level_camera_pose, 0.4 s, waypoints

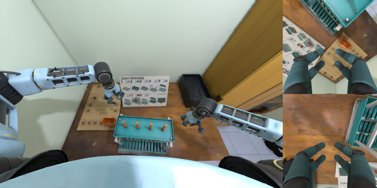R 307 622 199, 0 100 0, -100 0 -6, 22, tips 19 -19 131, 19 19 131, -19 19 131, -19 -19 131. L -158 500 307, 3 100 2, -76 3 -64, 27, tips 18 22 131, 19 -22 131, -19 -21 131, -19 21 131. Base. Camera 830, 0 82 57, 100 0 0
R577655300500600500400500494022t500500500i500500500m500500500r500500500 L461625327503600502424503436027t500500500i500500500m500500500r500500500 B500500500

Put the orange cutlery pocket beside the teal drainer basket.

Rt500500499i500501500r500499500 L438649313500600501467502406028
